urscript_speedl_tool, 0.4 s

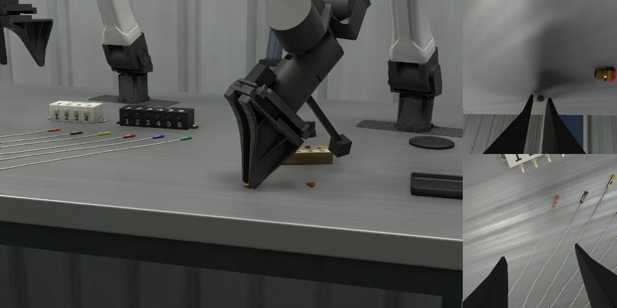R -352 134 1122, 1 100 -4, 92 -2 -38, 75. L 31 247 815, -62 73 -28, 40 0 -92, 16. Camera 261, 0 26 97, 100 -1 0

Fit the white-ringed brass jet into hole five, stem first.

speedl(in_tool([0.000, 0.000, 0.000, 0.00, 0.00, 0.00]), a=5) # right
rq_move(0) # right
speedl(in_tool([0.000, -0.001, 0.001, 0.01, -0.01, 0.00]), a=5) # left
rq_move(218) # left
